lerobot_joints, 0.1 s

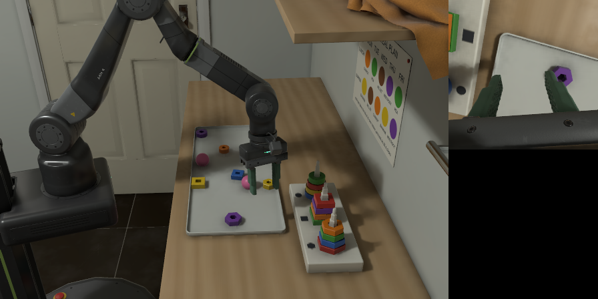R joints 22 45 80 -7 53 68, 538 -286 922, 1 -10 -99, -100 -7 0, 52. Torso joints 463. Base. Camera 154 -1232 1619, 25 83 -50, 95 -30 -3
{"j1.pos": 22.1, "j2.pos": 44.6, "j3.pos": 80.0, "j4.pos": -6.7, "j5.pos": 52.9, "j6.pos": 68.0, "grip.pos": 47, "t1.pos": 462.8, "forward.pos": 0.0, "left.pos": 0.0, "turn_left.pos": 0.0}

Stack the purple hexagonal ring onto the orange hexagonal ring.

{"j1.pos": 21.3, "j2.pos": 42.9, "j3.pos": 90.3, "j4.pos": -10.1, "j5.pos": 43.1, "j6.pos": 65.5, "grip.pos": 47, "t1.pos": 462.8, "forward.pos": 0.0, "left.pos": 0.0, "turn_left.pos": 0.0}
